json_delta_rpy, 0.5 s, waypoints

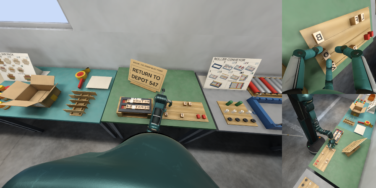R 519 -75 866, 20 -51 -84, -65 -71 27, 40, tips 0 -29 152, 24 14 152, -24 14 152. Base. Camera 100 20 1554, 57 16 -81, 27 -96 0

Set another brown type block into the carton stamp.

{"arm": {"position": {"x": 3.2, "y": 1.1, "z": -3.9}, "rotation": {"roll": 0.0, "pitch": -0.1, "yaw": 0.0}, "thumb": {"thumb_x": 0.0, "thumb_y": -0.1, "thumb_z": 0.0}, "index": {"index_x": -0.4, "index_y": -0.3, "index_z": -0.2}, "middle": {"middle_x": -0.3, "middle_y": 0.0, "middle_z": 0.1}}}
